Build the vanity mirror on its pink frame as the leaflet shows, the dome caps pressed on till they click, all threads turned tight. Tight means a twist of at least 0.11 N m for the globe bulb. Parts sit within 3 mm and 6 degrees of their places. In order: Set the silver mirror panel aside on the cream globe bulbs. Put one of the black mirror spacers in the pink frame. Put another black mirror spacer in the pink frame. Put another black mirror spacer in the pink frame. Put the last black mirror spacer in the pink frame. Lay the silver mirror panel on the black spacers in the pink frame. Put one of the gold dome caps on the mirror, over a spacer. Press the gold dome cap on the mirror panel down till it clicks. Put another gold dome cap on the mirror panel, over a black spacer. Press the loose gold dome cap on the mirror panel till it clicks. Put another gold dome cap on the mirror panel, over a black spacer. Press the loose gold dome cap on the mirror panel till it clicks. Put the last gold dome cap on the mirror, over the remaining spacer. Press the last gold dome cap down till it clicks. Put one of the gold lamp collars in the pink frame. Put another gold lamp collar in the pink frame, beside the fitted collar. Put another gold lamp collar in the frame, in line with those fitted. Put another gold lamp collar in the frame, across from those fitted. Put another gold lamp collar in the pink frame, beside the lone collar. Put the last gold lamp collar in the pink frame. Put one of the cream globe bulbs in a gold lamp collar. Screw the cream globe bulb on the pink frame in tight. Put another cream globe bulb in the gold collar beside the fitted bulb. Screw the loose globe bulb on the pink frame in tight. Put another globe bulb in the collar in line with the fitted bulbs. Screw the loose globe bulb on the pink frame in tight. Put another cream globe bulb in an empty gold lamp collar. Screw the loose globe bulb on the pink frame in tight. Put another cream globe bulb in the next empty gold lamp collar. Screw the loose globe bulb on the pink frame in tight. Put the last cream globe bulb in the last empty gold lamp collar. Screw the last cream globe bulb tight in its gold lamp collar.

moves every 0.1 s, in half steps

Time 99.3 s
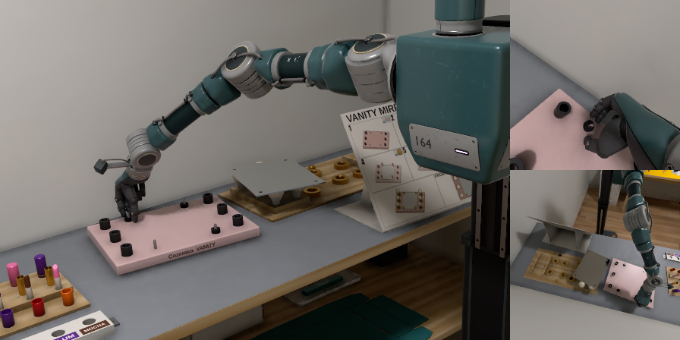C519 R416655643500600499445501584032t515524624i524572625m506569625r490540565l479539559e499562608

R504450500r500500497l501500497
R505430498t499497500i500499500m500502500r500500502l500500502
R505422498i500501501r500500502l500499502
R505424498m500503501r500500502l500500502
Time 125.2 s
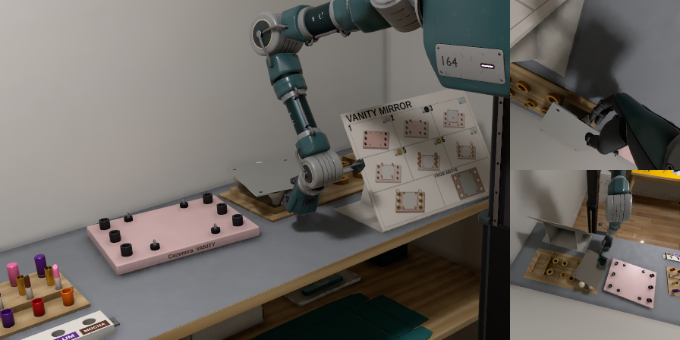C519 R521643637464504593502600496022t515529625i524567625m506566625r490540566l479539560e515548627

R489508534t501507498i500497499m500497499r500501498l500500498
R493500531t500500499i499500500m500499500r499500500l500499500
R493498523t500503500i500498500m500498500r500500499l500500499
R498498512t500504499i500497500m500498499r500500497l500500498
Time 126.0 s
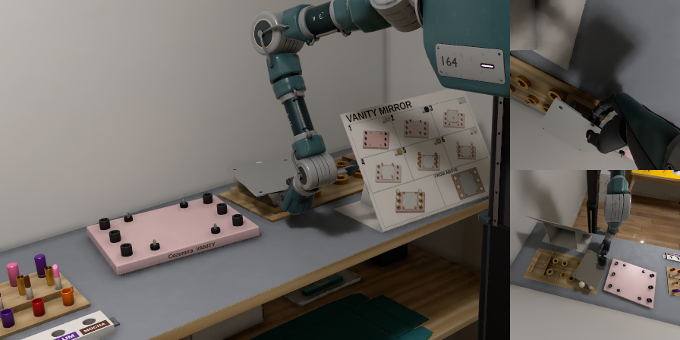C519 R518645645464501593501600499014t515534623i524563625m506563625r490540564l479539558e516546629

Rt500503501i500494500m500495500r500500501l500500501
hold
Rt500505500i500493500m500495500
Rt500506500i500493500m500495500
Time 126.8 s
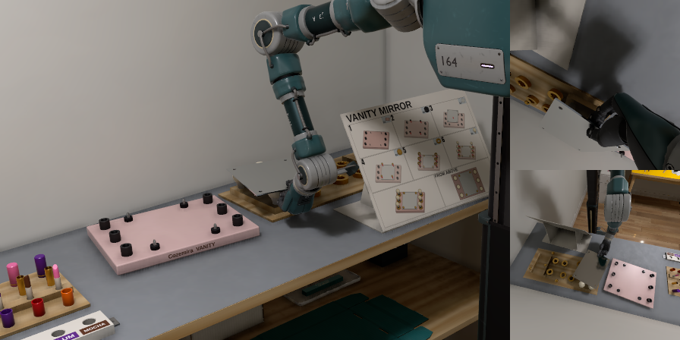C519 R518645645464501593501600499000t515538625i524553626m507554626r490540566l478539559e516546629

R503480499513500505500t503531484i495484492m499488492r500500497l501500497
R503462499517500506500t505540476i493478489m498483489
R494444493515500506500t506538477r500500497
R478428485507498505500t506538477i497477488r500500497l501501498
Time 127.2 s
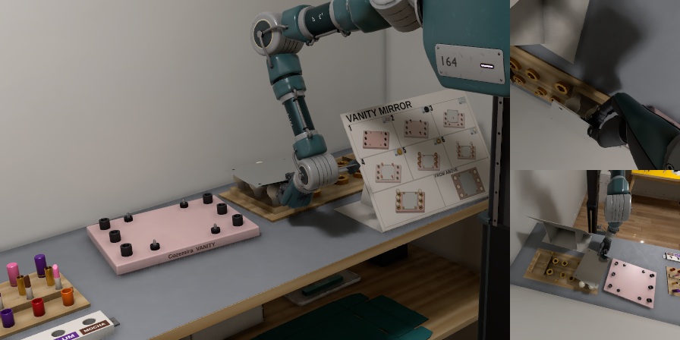C519 R518638645465491593497600509000t515540624i523552626m507553624r490540563l479539557e516546629

R454432470t506539477i495480490l501501498
R425452455502496501500r500500497l500501498
R405476441502494501500
R396488436502494501500r500501497l500500498e475508476
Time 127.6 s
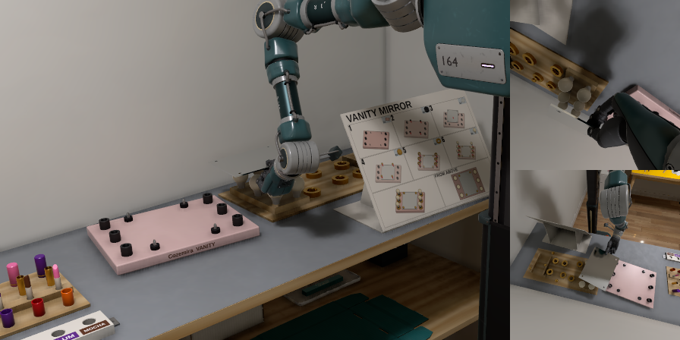C519 R504628636462490592496600509000t515540624i523551625m507553624r490540560l479540554e516540631

R396494436500494500500e468510467
R395496437500494500500r500501498l500501498
R397498438500494500500
R400500437500494500500
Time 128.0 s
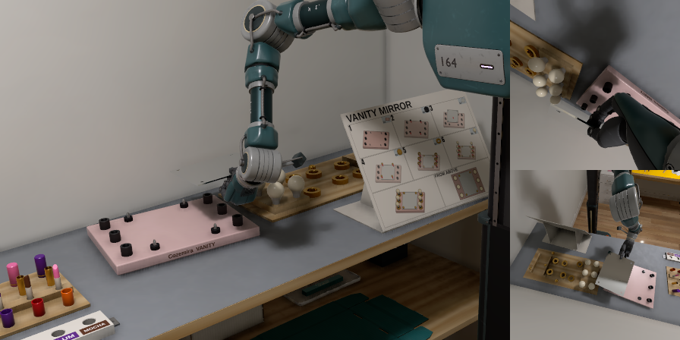C519 R482628624458491590496600508000t515540624i523551625m507553624r490541557l478541552e510543624

R403504438500494500500t507539476r499501499l500501499
R407508442500494500500
R416514450500494500500
R433518458499494502500r500502499
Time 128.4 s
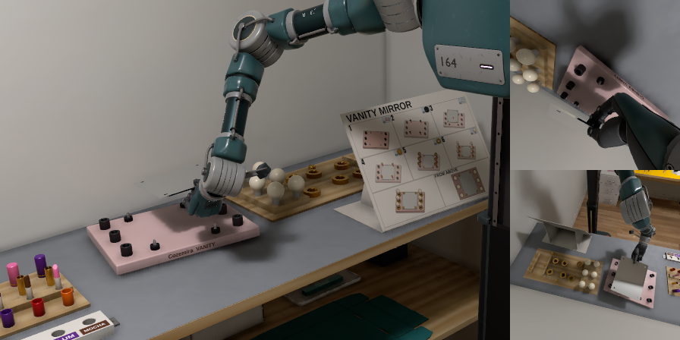C519 R462630612455491589496600508000t515540624i523551626m507553624r490542556l478542551e503548613

R454522470e479520454
R473524481
R488520491502498501500
R499510497
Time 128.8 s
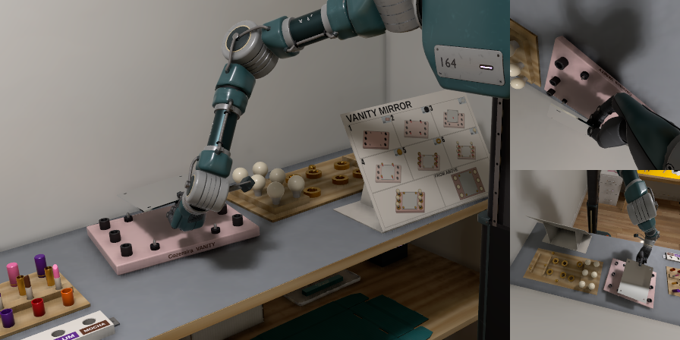C519 R455634607454491588496600508000t515540624i523551626m507553624r490543556l478542551e500551606

hold
hold
hold
hold
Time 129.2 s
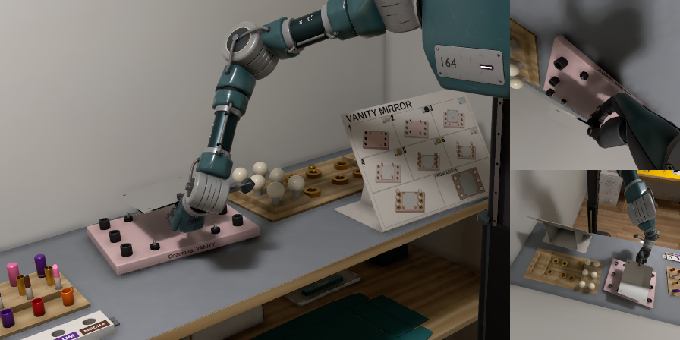C519 R455635607453491588496600508000t515540624i523551626m507553624r490543556l478542551e500551606

R502516501
R502534501
R505538498
R504530495498500499500
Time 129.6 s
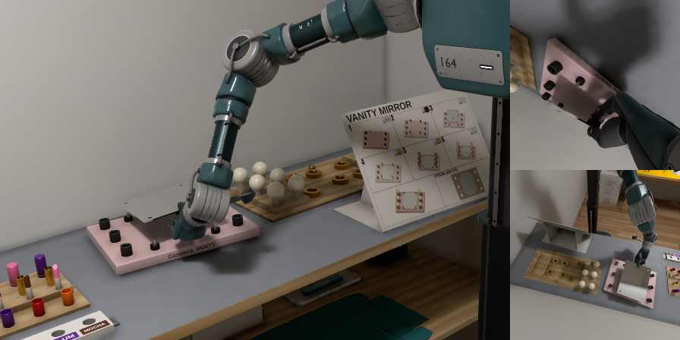C519 R455641607453491588496600508000t515540624i523551626m507553624r490543556l478542551e500555603

R506522496
R504518495498500499500
R505514498496500499500
R503512497491500496500
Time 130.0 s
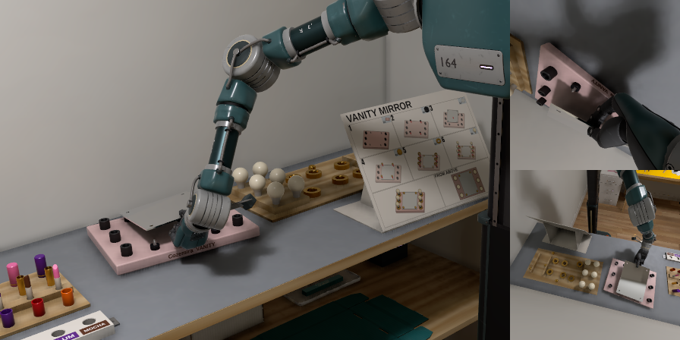C519 R455646607453494588498600505000t515540624i523551626m507553624r490543556l478542551e501557601

R503510499488500493500
R503508499484500492500
R504508500480500490500
R503508497476500489500
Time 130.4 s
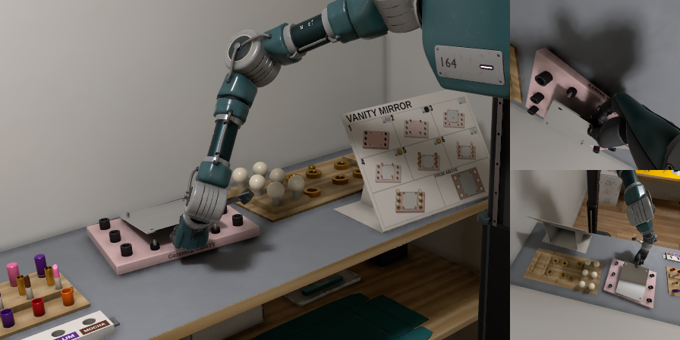C519 R455648606453506588503600495000t515541624i523552626m507553624r490543556l478542551e501555605

R503508499473500486500
R503508499471500485500
R502506501471500485500
R503506499473500486500
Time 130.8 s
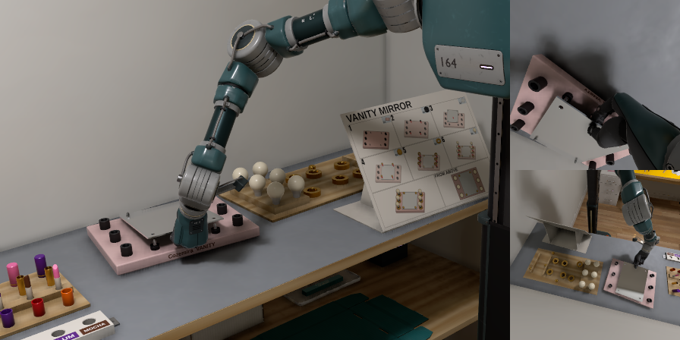C519 R455651606455530584514595473000t516542623i523553626m507553625r490543556l478542551e503551611

R504504500477500487500
R504502500480500490500t506536478i494478489m497482489
R502498501488500493500
R503498499
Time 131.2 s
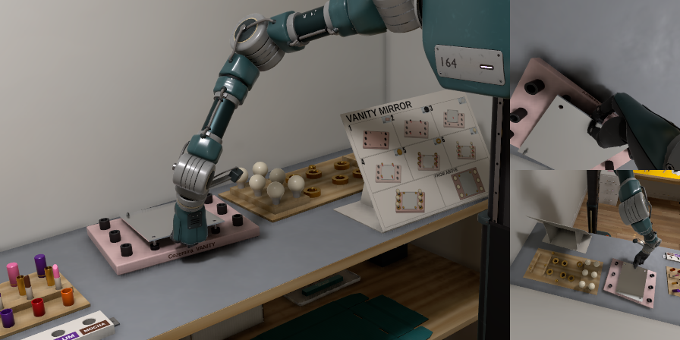C519 R455652606458542580520591463000t516542623i525553626m507554625r490543556l478542551e505549615

hold
hold
hold
hold
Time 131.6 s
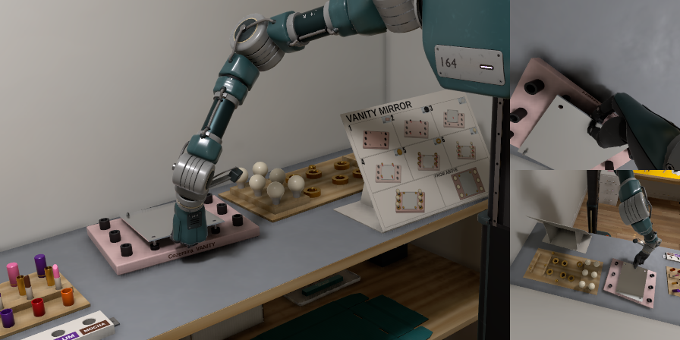C519 R455652606458542580520591463000t516542623i525553626m507554625r490543556l478542551e505549615

hold
R504498500
hold
hold
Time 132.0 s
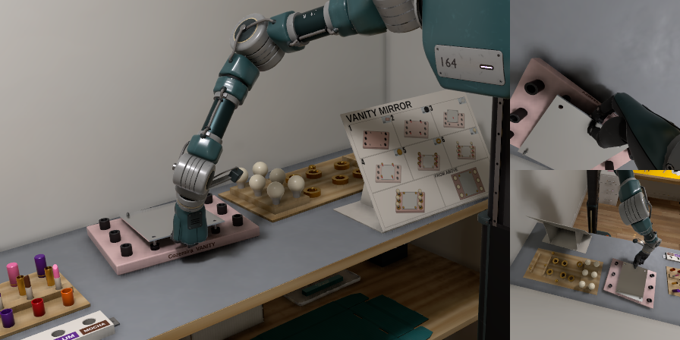C519 R455652606458542580520591463000t516542623i525553626m507554625r490543556l478542551e505549615

hold
R504500501494500498500
R504500501489500494500
R502502501484500492500
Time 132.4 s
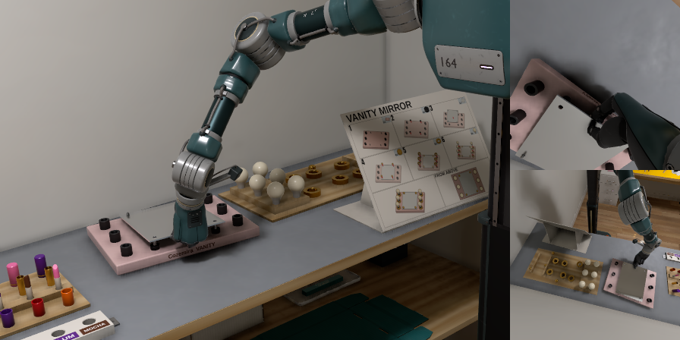C519 R456652606458545579521589460000t516542623i525553626m507554625r490543556l478542551e505548616

R500504500480500490500
R502506501479500488500
R502504501479500488500
R502502501481498489500
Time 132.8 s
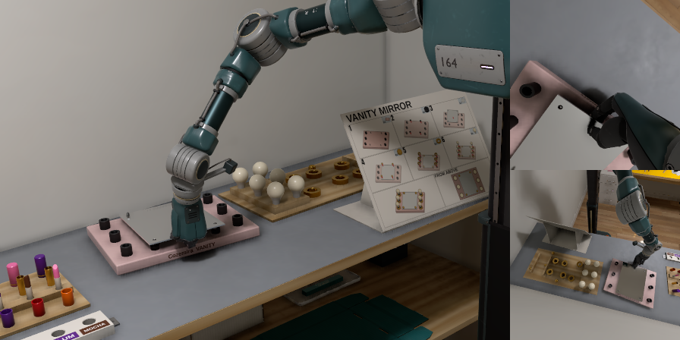C519 R456654606462556573526583450000t516542623i526555626m507554625r490543556l478542551e506546618

R502502501484498492500t506536479i491475488
R504502501489500494500
hold
hold
R504500500t504530485i493479491m497485491
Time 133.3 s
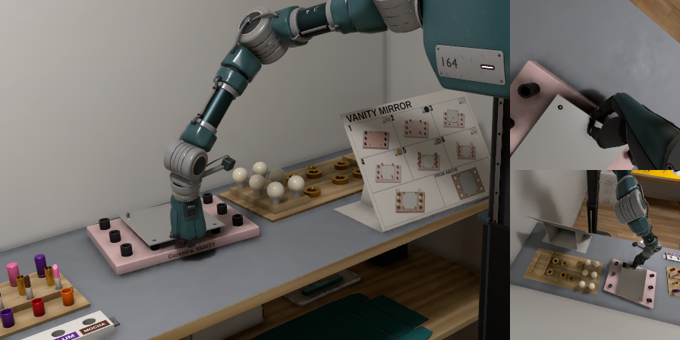C519 R455654606463561570528579445000t517542623i526556627m507554625r490543556l478542551e507546619

R504498501t501512496i497491498m499494497
R504496501t500499500i501500500m499500500
R504494500t500499500i500499500m499501500
R504494500t500499499i500501499m499502499
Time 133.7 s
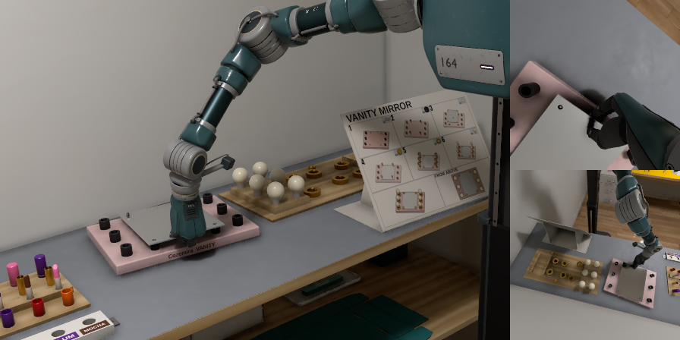C519 R455654606463562569529578445003t516539624i527560628m508555626r490543556l478542551e507545620

R505494498t500499500m500502499
R507496492t500495500i500506499m500505499r500499501l500500501
R509498486t499487501i499510498m500510499r500498504l501498503
R510500485t499484501i498510498m499516499r500499503l501497504e493498491
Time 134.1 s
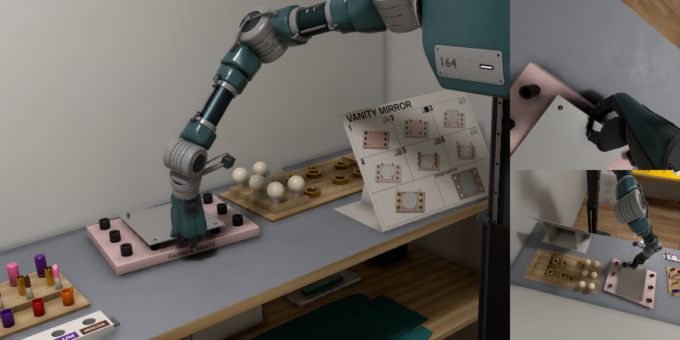C519 R456653605464563569529578444013t516534624i526565627m508559624r490542557l478542552e507545620

R511500483t499489501i499506499m498518500r500498506l500499504
R517486472i499505500m499519501r500499504l500499502
R521462467i498504500m498515502r500500504l500500502
R515426476i498501500m499506502r500500503
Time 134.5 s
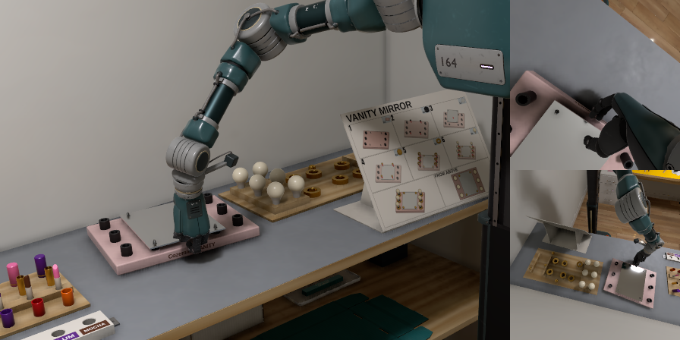C519 R459650600464563568530577444037t515523625i524572625m506578624r490541563l478540556e507543620

R509398486i499499500m500495501l500500502
R507380494m501491501r500500502
R505376498r500500502l501500502
R503382499
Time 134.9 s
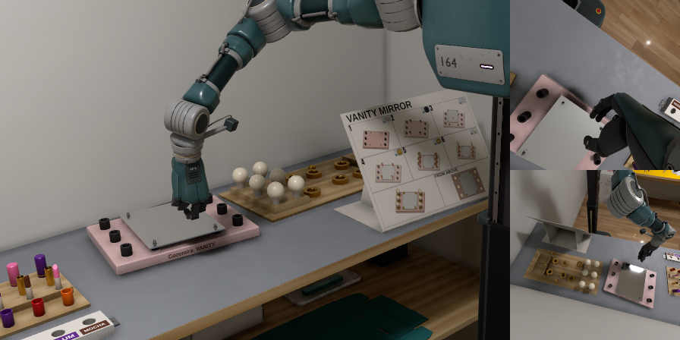C519 R460628598463563568529577444033t515523625i523571625m506572626r490541566l478539558e513534628

R502396501
R503416499
R503434499
R503462499
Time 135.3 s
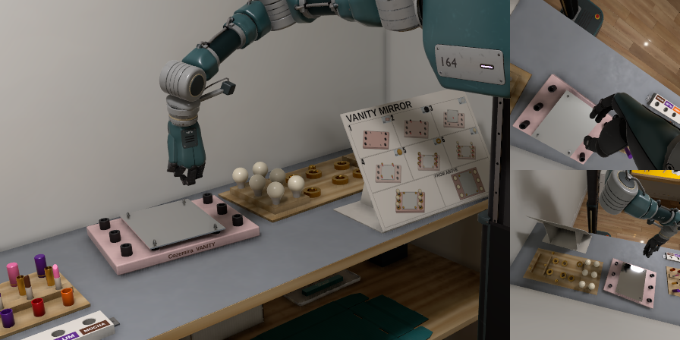C519 R459610598463563568530578444033t515523625i523571625m506571626r490541566l479540559e517530633

hold
hold
hold
hold
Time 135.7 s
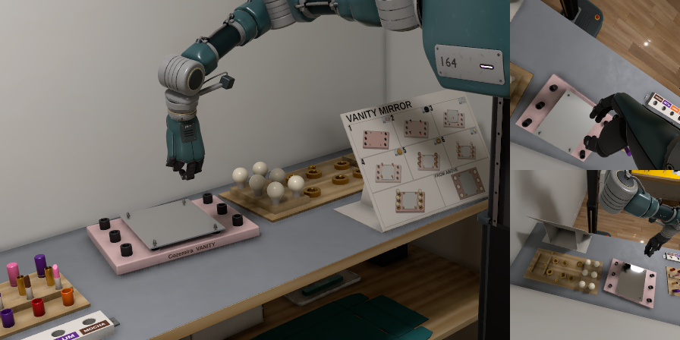C519 R459608598464563569529578444033t515523625i523571625m506571626r490541566l479540559e517530633

R504502500
R504512500e500512500
R503528499e500528500
R502544501e498540499
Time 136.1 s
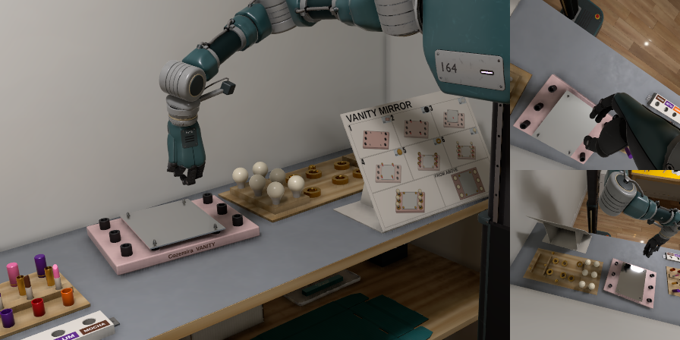C519 R459612598464563569529578444033t515523625i523571625m506571626r490541566l479540559e517532633

R502548501e498542499
R503544499e500542500
R503542497e500542500
R505538498e500542500
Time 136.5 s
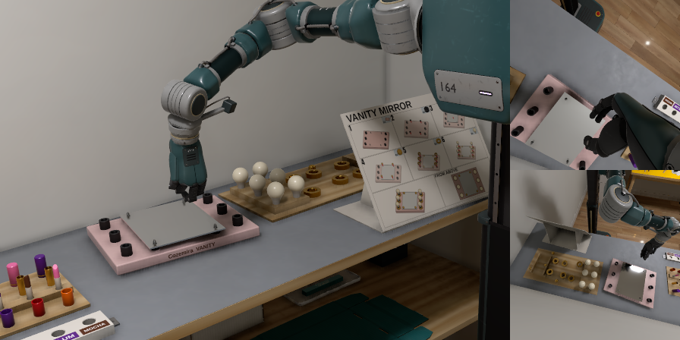C519 R459622598464563569529578444033t515523625i523571625m506571626r490541566l479540559e517541633

R504540500e500542500
R502538501e502542501
R502538501e500542500
R503538499e500540500
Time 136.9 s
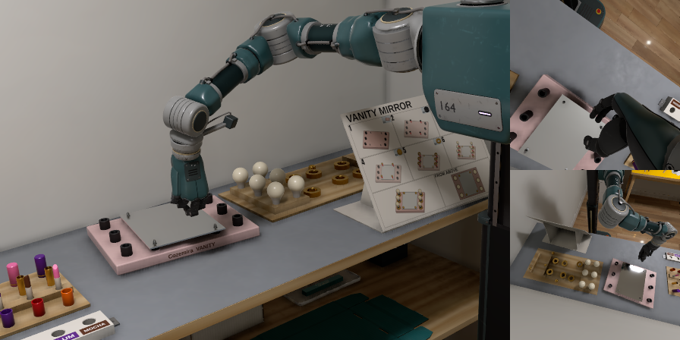C519 R459630598464563569529578444033t515523625i523571625m506571626r490541566l479540559e517549633

R503538499e500540500
R503530499e501538503
Re503528503
R504502500
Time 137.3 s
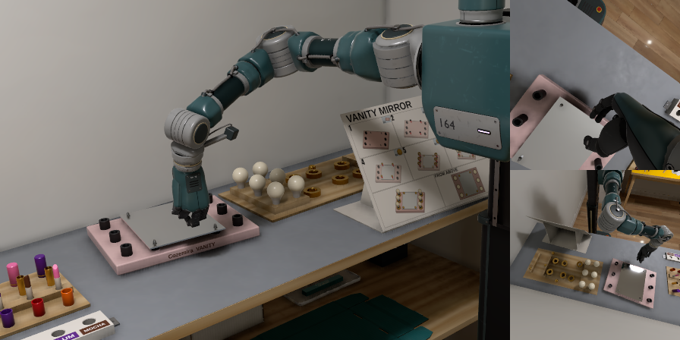C519 R459635598464563569529578444033t515523625i523571625m506571626r490541566l479540559e517557633

hold
hold
hold
R508500512498506499500
R514498525494516498500
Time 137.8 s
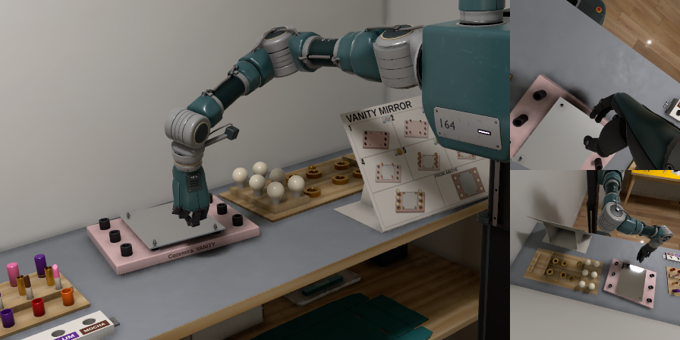C519 R460635599465563569529578444033t515523625i523571625m506571626r490541566l479540559e518557634

R523498541493528497500
R530498552491536496500
R538498570486544497500
R544496583484552498500
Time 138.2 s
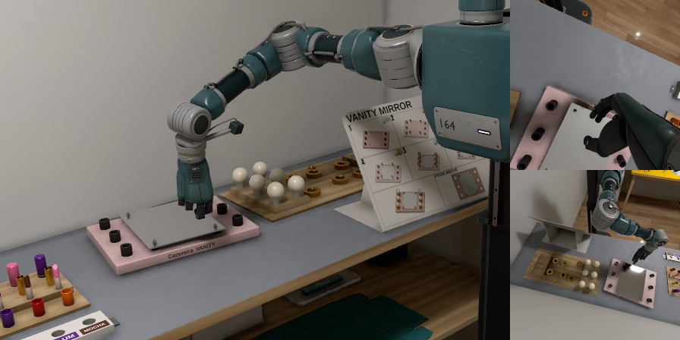C519 R466635609483569571516573433033t515523625i523571625m506571626r490541566l479540559e524554639

R550496594482560497500
R554496601481566499500e574478541
R555496604482568502500e583484540
R557498605481568506500e585480534
